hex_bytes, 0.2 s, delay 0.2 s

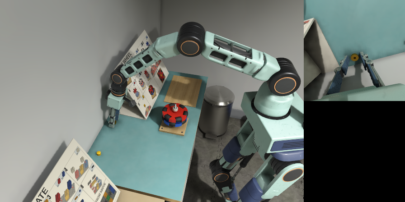R -178 969 1004, -18 98 5, -29 0 -96, 42. Base. Camera 996, 0 65 76, 100 0 0

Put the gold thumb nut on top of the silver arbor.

800800800800800800FBE800800800
